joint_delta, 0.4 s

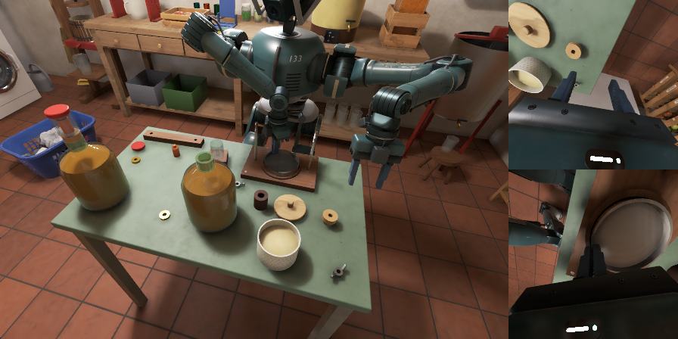R joints 120 -5 -117 112 -68 54 -29, 285 64 806, 0 1 -100, 75 67 1, 4. L joints 132 67 -124 107 -84 82 -132, 463 363 928, 23 5 -97, -21 98 0, 60. Torso joints 262. Base. Camera 995 253 1400, -68 -26 -69, -37 93 2

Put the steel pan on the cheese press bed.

R496501494502491492504518 B500500500
